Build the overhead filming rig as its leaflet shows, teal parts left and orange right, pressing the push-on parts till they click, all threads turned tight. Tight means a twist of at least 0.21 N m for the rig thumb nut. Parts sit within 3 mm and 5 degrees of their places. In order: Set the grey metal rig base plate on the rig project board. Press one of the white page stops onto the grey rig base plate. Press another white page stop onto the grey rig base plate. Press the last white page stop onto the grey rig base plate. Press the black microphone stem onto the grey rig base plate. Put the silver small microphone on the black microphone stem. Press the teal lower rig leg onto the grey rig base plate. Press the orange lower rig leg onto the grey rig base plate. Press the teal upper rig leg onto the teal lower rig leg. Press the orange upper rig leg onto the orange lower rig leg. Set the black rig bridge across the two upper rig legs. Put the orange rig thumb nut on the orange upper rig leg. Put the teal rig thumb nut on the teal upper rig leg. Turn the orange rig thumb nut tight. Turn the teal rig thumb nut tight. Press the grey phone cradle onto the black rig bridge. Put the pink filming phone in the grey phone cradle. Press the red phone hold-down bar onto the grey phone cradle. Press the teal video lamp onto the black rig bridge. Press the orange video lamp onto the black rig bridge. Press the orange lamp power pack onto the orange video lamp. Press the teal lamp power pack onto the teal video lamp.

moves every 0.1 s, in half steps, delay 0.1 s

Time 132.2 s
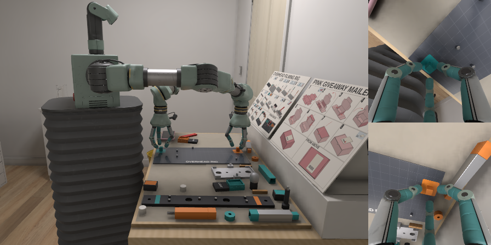C514 R565600536500600500597500477036t500474647i522513646m477513647e519519487 L475600533500600500597500477036t500526647i522487647m478487647e483537602

R496514502 L497514500
hold
hold
hold
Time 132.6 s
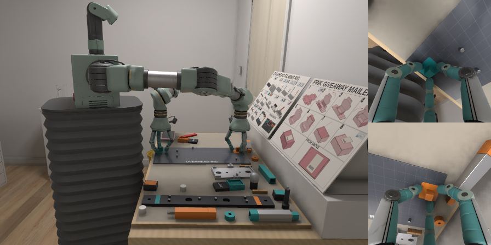C514 R566604536500600500597500477036t500474647i522513646m477513647e519521488 L475604532500600500597500477036t500526647i522487647m478487647e482539601

Rt500505499i497498500m504498500 Lt500495500i496502500m504502500
Rt500506500i496497500 Li496503500
Rt500506500m504498500 Lt500494500i496503500m504503500
Rt500505500i496497500m505498500 Lt500494500i496503500m504503500
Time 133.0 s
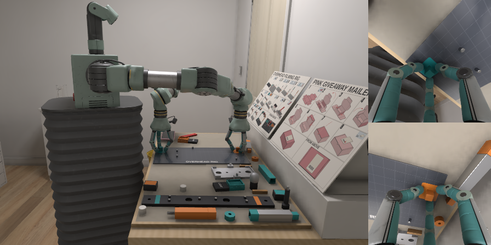C514 R565604536500600500597500477029t500478647i520512646m480511647e518521488 L475604532500600500597500477028t500522647i519489647m481489647e482539602

Rt500505500i496498500m504498500 Lt500494500i495503500m504503500
Rt500505500i496498500m504497500 Lt500494500m505502500
Rt500505500i496498500m504497500 Lt500494500i495503500m505502500
Rt500505500i496497500m504497500 Lt500500499i495503500m505503500
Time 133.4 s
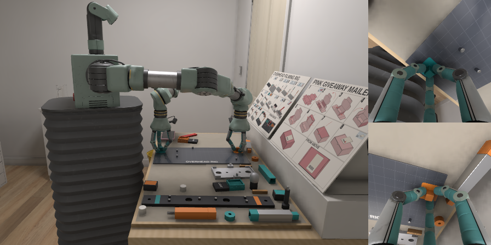C514 R565604536500600500597500477019t500484647i516509647m485509647e518521488 L475604532500600500597500477018t500516647i515491647m485491647e482539602

Rt500500499i500499500m505497500 Lt500495497i495503497m505503497
Rt500505497i494496496m506497496 Lt500487493i485508491m515509491
Rt500513493i484491490m516491490 Lt500478488i477513483m524513483
Rt500520489i476487484m522488484 Lt500477487i475514482m526514481
Rt500516492i481490489m518490489
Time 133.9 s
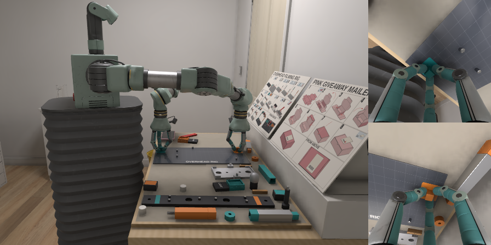C514 R565604536500600500597500477014t500486646i514508646m487507646e518521488 L475604532500600500597500477014t500514646i513493646m487493647e482539602

Ri480489488m518490488 Lt500479488
Rt500516491i479488487m520489487
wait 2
R497488500500500497500t500519489i476486484m523487484 L496496502500500497500
R494478500501500493500t500520489i475486483m524487483 L494496500500500494500
R492462500501500490500 L493494502501500490500
R492444500501500484500i474486482 L492494500499500486500
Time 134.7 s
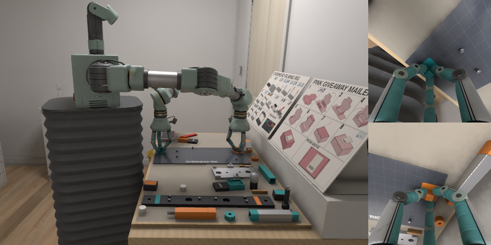C514 R565604536501600500597499477013t500487646i514508646m488507646e519521487 L475604532501600500597499477013t500513646i513493646m487493646e482539602

R489428500502500483500 L489492500499500483500
R486424501501500482500 L489492500501500482500
R485426502501500484500 L489492500501500484500
R487440502500500489500
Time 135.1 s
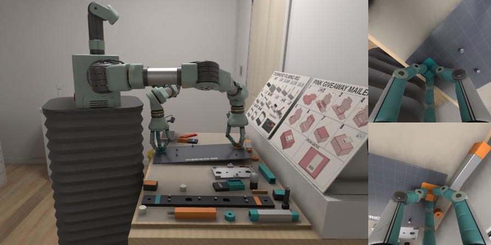C514 R565596536509600501597491477013t500487646i514508646m488507646e518514481 L475604533509600500597491477013t500513646i513493646m487493646e483538600

R492458500 L494494500500500494500
hold
L494496500
hold
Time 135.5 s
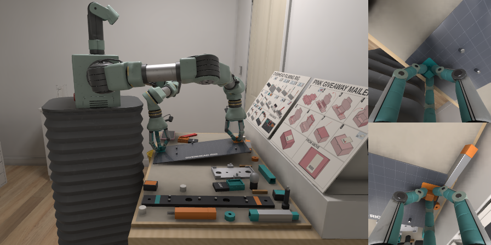C514 R564591536513599500597487478013t500487646i514508646m488507646e518510479 L475603533514599500597487478013t500513646i513493646m487493646e483537599

hold
hold
hold
R492484500
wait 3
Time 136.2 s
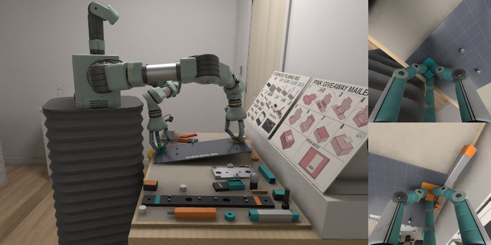C514 R564590536514599500597487478013t500487646i514508646m488507646e518509479 L475603533514599500597487478013t500513646i513493646m487493646e483537599

R494486495501504499500t500522487i472484479m527486480 L494494503500504500500t500478487i473514480m528516479
R497486489501508499500t500523486i470483478m528485479 L497494506500508500500t500477486i471515478m530517477
R502486474500512500500i470483477m528485478 L502496513500514500500t500476485m530517476
R507486463499518499500 L508496521500518500500
R511486447499524499500 L515496528500524500500
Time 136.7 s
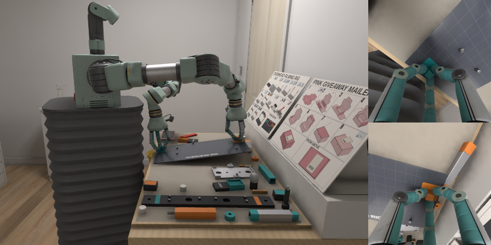C514 R564590534514599501596487474012t500487646i514508646m488507646e518509478 L475603533514599500596486474012t500513646i512493646m486493646e483536600

R512486437499530499500 L521496536501528501500
R511486429500534500500 L527496544503534500500i473515479m532515476
R508488423500538500500 L532496551503536500500
R504488416500542500500 L535494554501540499500
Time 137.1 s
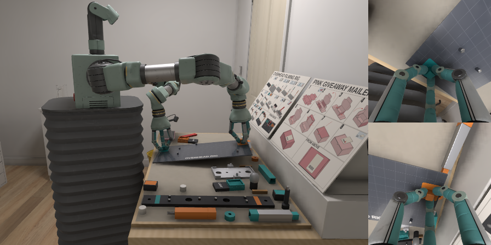C514 R567590524514599498591487460012t500487646i514508646m488507646e517509472 L479603535514599497590486459012t500513646i510493645m484494646e482535606

R496488410499544499500 L538494554503542500500
R488486404497546500500i469484476 L540494551503544500500
R481486403497546500500 L542496546503544500500
R471486402500546500500 L541496544501544499500
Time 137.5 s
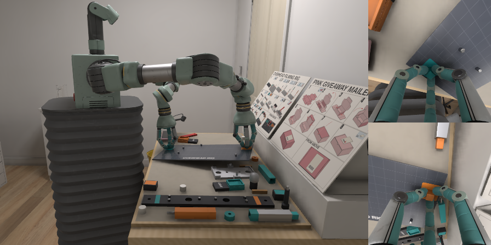C514 R568590510513599495579487440012t500487646i514508646m488507646e515509462 L485603541513599494578486439012t500514646i510494645m484494647e481531614

R462486405500546500500 L541494541501544499500
R451488409500546500500 L540494537501542499500
R443488412499546501500 L537494534503542500500
R434488415499544501500 L534494531501540499500
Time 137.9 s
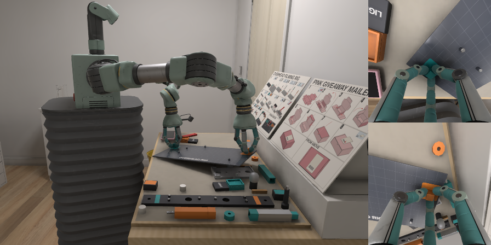C514 R564590494512599492561487422012t500487646i514508646m489507646e511508450 L492603545511599490560486421012t500514646i509495645m484495647e479528619

R427488419499542501500 L532494527501540499500
R419488425499542501500 L528496526501540499500
R414488431499540501500 L526496524501538499500
R410488439499540501500 L525494523501538499500
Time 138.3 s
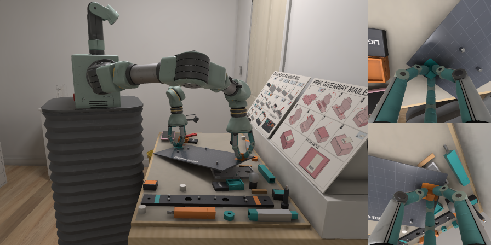C514 R555590479510599490540487410012t500488646i515508646m489508646e504508436 L497603547508599488539486409012t500515646i510495645m484495646e479526621

R407488447499540501500 L524494522501536499500
R405488456499538501500 L522494523503536497500
R404488463499538501500 L522496523503534497500
R403488470500536503500t501522487i468485476m527483479 L524496525503534497500
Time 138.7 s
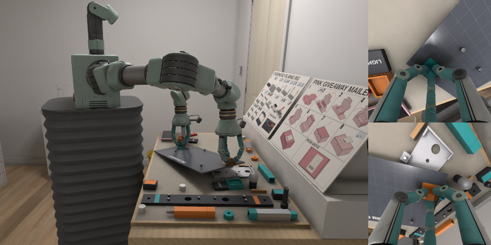C514 R542590469508599488519487403012t500488646i515508646m489508646e495509424 L500603547505599486518485403012t500515647i510495645m484495646e479524622

R404490477500536503500t501521487 L524496525501534499500
R406490484500534503500t501521487 L525494526503532500500
R412492489500532503500t501521486 L525494526503530500500
R416500496502530504500t501521486 L525494526504528498500
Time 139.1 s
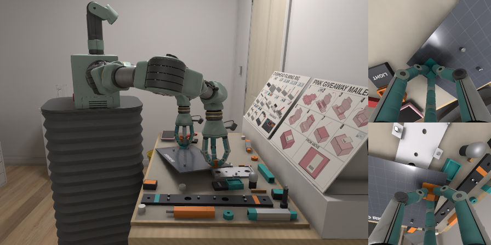C514 R529590463505599487499487401012t500488646i515509646m489508646e487511416 L503603548503599486499486401012t500515647i510495645m484495646e479522621

R425508499504528504500t502521486i467484475m526482478 L526496524507526498500
R431518501507524504500t502521487 L525496523510524498500
R439524501510520504500t500522486i469482477m527483478 L524496522513520498500
R449528502511516502500 L521496519513516498500
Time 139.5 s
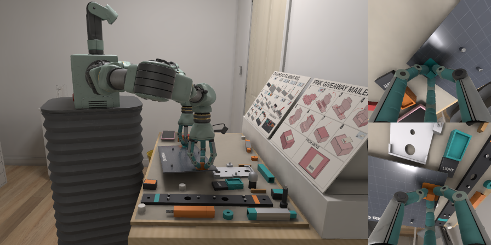C514 R517592462502599489483489402012t500489646i515509646m489508646e481514411 L506603550500599488483488402012t500515647i510495645m484495646e480521619

R461530504513512504500 L518496516514510497500
R470530505511508502500 L516498515514506497500
R480526504511504502500 L512498514513502498500
R487520505 L510498512510500498500
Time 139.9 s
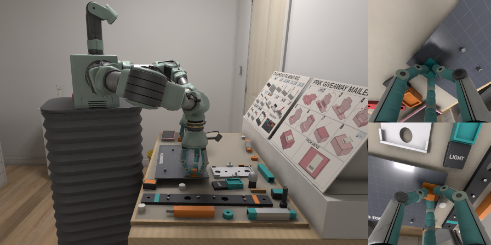C514 R512599461501600495476496403012t500489646i515508647m489508646e476518408 L508604551499600495475495403012t500515647i510495645m484495646e481519615

R490518502506500503500 L507498510507500498500i474514479m532514477
hold
R492510500503500503500
hold
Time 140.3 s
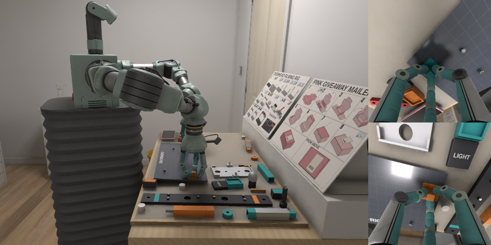C514 R511601462501600499475499403012t500488646i515508646m489508645e475519407 L508603552499600499475498403012t500514646i510495645m484495646e482517612

R493504499
Li473515477
hold
hold
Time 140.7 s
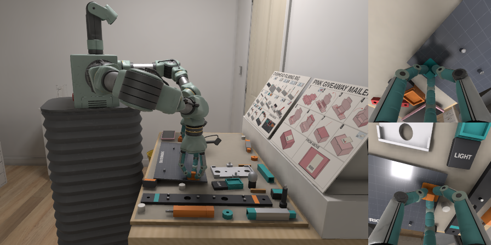C514 R511601462500600500475500403012t500488646i515508646m489507645e474519406 L509603552499600499475499403012t500514646i511495645m485495646e482517612

hold
hold
hold
hold
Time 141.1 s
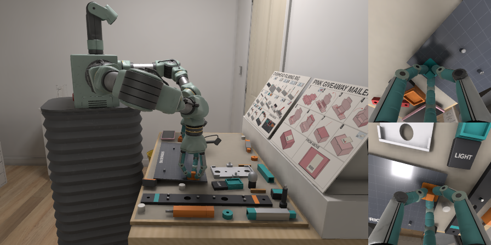C514 R511601462500600500475500403012t500488646i515507646m489507645e474519406 L509603552499600499475499403012t500514646i511494645m485495646e482517612

hold
hold
hold
hold
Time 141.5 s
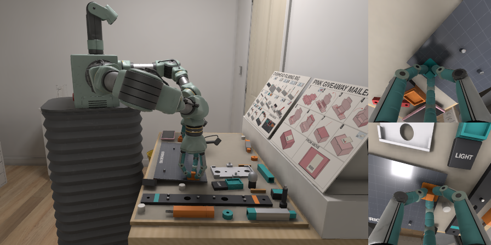C514 R511602462500600500475500403012t500487646i515507646m489507645e474519406 L509603552499600499475499403012t500514646i511494645m485495646e482517612

Li472515476
hold
hold
Rt500524485i470484478m528486479
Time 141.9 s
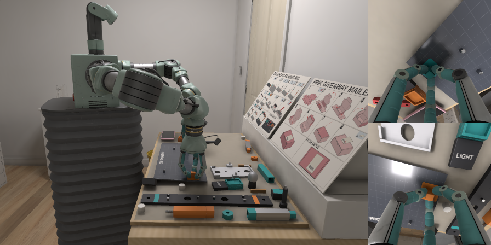C514 R511602462500600500475500403012t500487646i515507646m489506645e474519406 L509604552499600499475499403012t500514646i511494645m485495646e482517612

Ri470484477m528485478
hold
R496484502 L496494507
R494478503496500499500 L496490507499500499500
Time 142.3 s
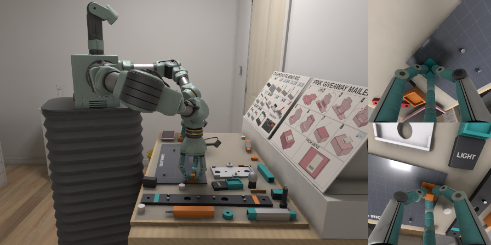C514 R511603462500600500475500403012t500487646i515507646m488506646e474520406 L509604552499600499475499403012t500514646i511494645m485495646e482517612

R495472506494500500500 L498488511496500499500
R495468512493500499500 L496486516
R494470516494500500500 L497486519496498499500
R494476519 L495488523496498499500
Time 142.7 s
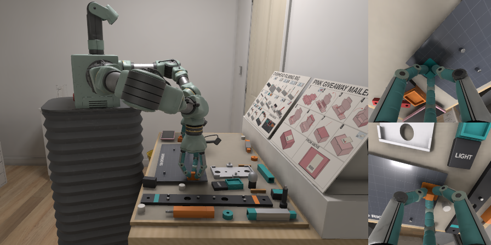C514 R511601462500600498475498403012t500487646i515507646m489506646e475519407 L509603552500600498474498403012t500514646i511495645m485495646e482517613

R492482517 L498492523
R494490516 L498494520500500500500
R492496512501498501500 L498498517503500500500
R493502507503498500500 L499500513506500500500
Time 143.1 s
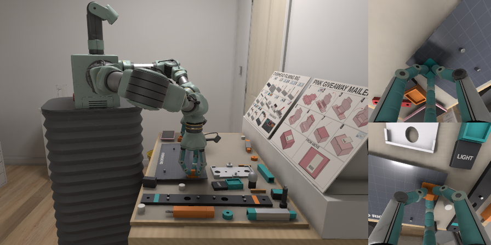C514 R511600464500600497475497403012t500488646i515507646m489507646e477518408 L509603554500600496475496403012t500514646i511495645m485495646e481517616

R493504505504500501500 L499500510
R493504502504500501500 L499500507506500500500
R493502502
R494498500503500500500 L499498507504500498500
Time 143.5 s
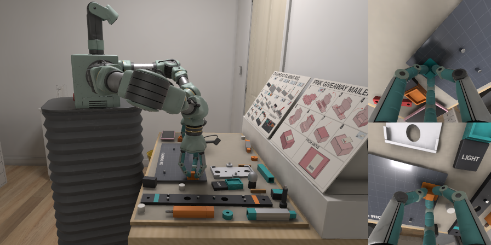C514 R511603465500600499475499403012t500487646i515507646m489506646e477519408 L509604555499600499475499403012t500514646i511495645m485495646e481517615

R496494502
hold
hold
hold
R496498502t500512493i483491490m515491490 L497496506t500487494i484508490m517508491
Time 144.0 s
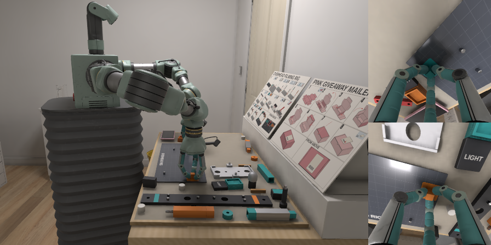C514 R510604465500600500475500403012t500487646i515507646m488506646e477520408 L509604555500600500475500403012t500514646i511495645m485495646e481517614

R494496500t500501500i499500500m501500500 L496496504500500500500t500501500i499500500m501500500
Rt500499500i501501500m499501500 L497496503t500502500i501499500m499499500
R494494500t500498500i502501500m498501500 L497496500t500502500i502499500m498499500
Rt500497499i502501499m497502499 Lt500502499i502498499m497498499
Rt500491499i506504499m493504500 L497496500t500507500i507495500m494495500
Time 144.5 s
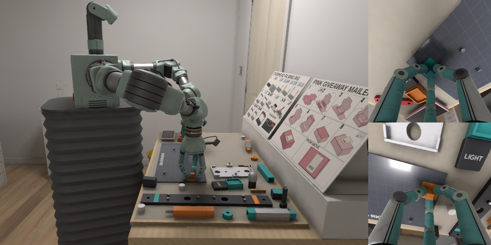C514 R510603465500600500475500403017t500485647i517508647m487507646e477520408 L509604555500600500475500403017t500517647i513494646m483494647e481517614

R496490502t500490500i507505500m492505501 L497488500t500509500i508495501m494494500
R496480502i504504500 L497476503t500507500i507495501m496495500
R496466502 L491456513i504497501m499497500
R497454500m498502500 L481440529
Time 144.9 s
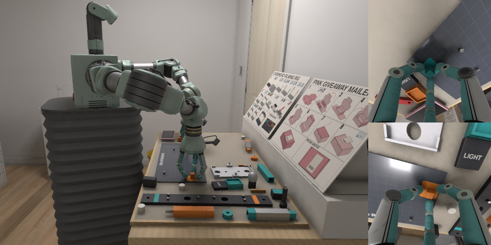C514 R510602465500600500475500403034t500475646i523513647m480511646e476520408 L509602555500600500474500403033t500525647i520489646m477489646e481516614

R497454500e497484497 L466434558i501499500e488468527
R496462502 L448436586e458456589
R497476503 L437440610e442454610
R497486503 L426444625
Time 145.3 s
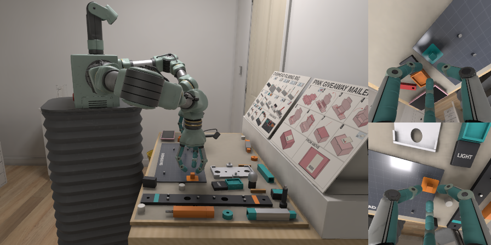C514 R510596465500600500475500403036t500474647i523513646m478513646e475518407 L505593562500600501474500403036t500526646i522487646m477487646e478509622

L423448630
L420450631
L422450629
L422450629
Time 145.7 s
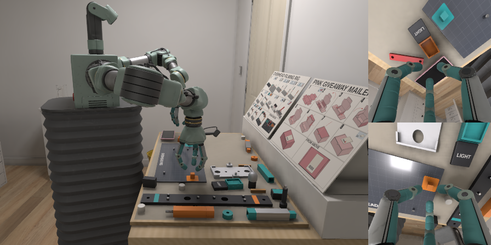C514 R510595465500600500475500403036t500474647i523513646m478513646e475517407 L493585583500600500474500403036t500526646i522487646m477487646e464501643

L420450631
L422450632
L422450632
L422450632
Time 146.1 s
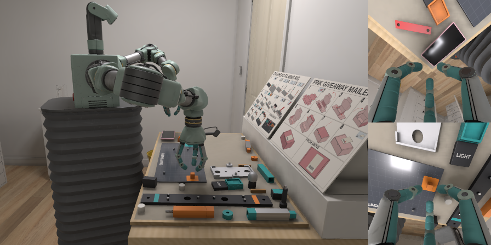C514 R510595465500600500475500403036t500474647i523513646m478513646e475517407 L481577605500600500474500403036t500526646i522487646m477487646e444496661

L420450631
L422450629
L426452625
L431456616
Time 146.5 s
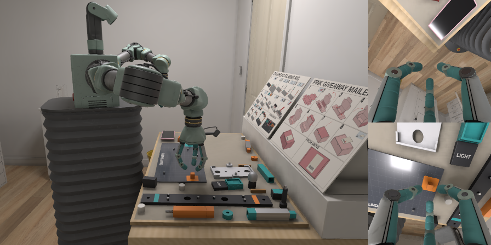C514 R510594465500600500475500403036t500474647i523513646m478513646e475517407 L469569627500600499475499403036t500526646i522487646m477487646e417495673

L444464593
L460474567
L476484538
hold
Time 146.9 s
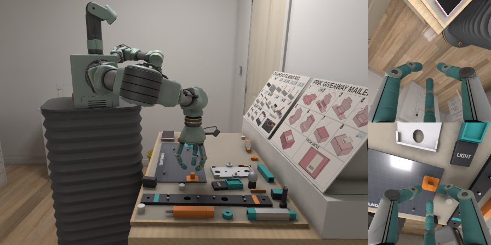C514 R510594465500600500475500403036t500474647i523513646m478513646e475517407 L459563643500600499474499403036t500526646i522487646m477487646e397499677

hold
hold
hold
hold
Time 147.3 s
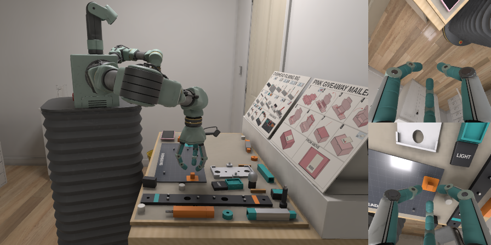C514 R510595465500600500475500403036t500474647i523513646m478513646e475517407 L458562645500600500474500403036t500526646i522487646m477487646e395499677

hold
R500498500
R501500499
hold
hold
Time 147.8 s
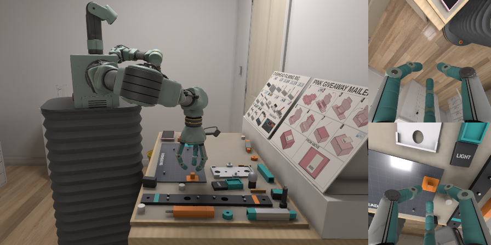C514 R510595465500600500475500403036t500474647i523513646m478513646e475517407 L458562645500600500475500403036t500526646i522487646m477487646e395499677

hold
hold
B500500495
B500500485
B500501473
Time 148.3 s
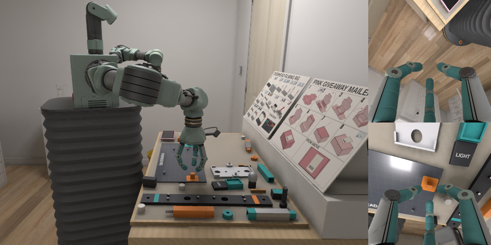C514 R509595464500600500474500403036t500474647i523513646m478513646e474517406 L459562645500600500474500404036t500526646i522487646m477487646e396499677

B500501463
B500501454
B500501445
B500502437
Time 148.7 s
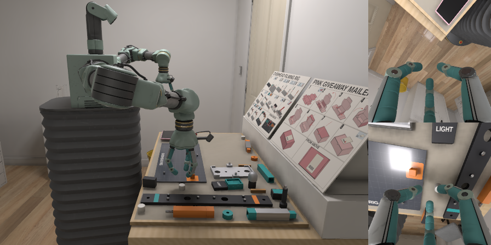C514 R500595452500600500463500407036t500474647i523513646m478513646e461517400 L472562637500600500462500407036t500526646i522487646m477487646e411499677

B500502431
B500501426
B500501423
B500502421
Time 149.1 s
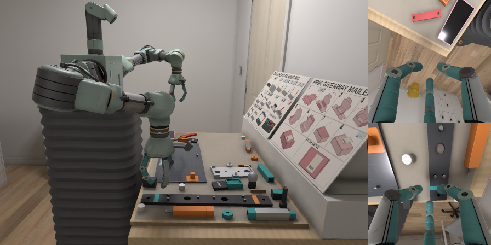C514 R481595433500600500444500417036t500474647i523513646m478513646e432517391 L492562621499600500443500418036t500526646i522487646m477487646e440499673

B500502420
B500502422
B500502425
B500502429
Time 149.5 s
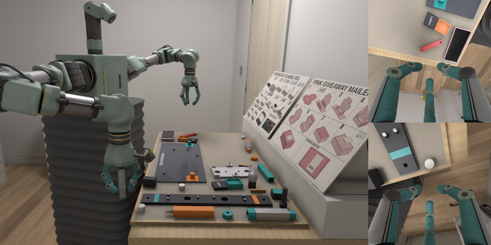C514 R455595418500600500426500433036t500474647i523513646m478513646e397517388 L510562597499600500426500433036t500526646i522487646m477487646e472499660

B500501435
B500501443
B500501451
B500501460
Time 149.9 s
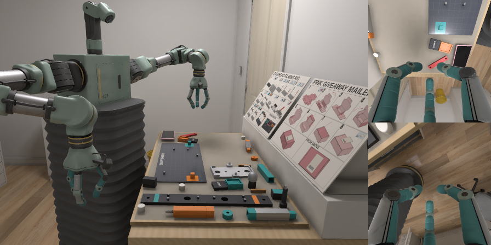C514 R432595410500600500415500448036t500474647i523513646m478513646e369517393 L520562576499600500414500448036t500526646i522487646m477487646e495499644

B500501470
B500500481
B500500492
hold
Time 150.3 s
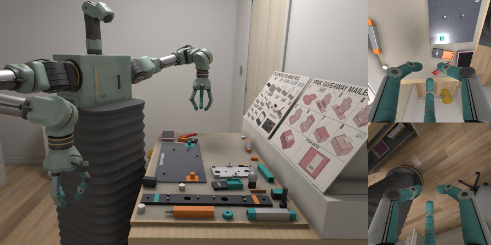C514 R422595409500600500411500455036t500474647i523513646m478513646e355517397 L523562567500600500410500455036t500526646i522487646m477487646e505499635

hold
hold
hold
hold
Rt500508502i510506500m490506500
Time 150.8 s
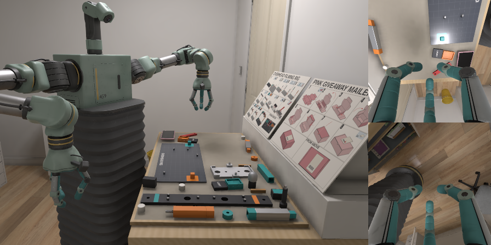C514 R422595409500600500411500455036t500474647i523513646m478513646e355517397 L523562567500600500411500455036t500526646i522487646m477487646e505499635

Rt500518495
Rt500525487i510506500m490506500
Rt500525484i507504500m493504500
Rt500523481
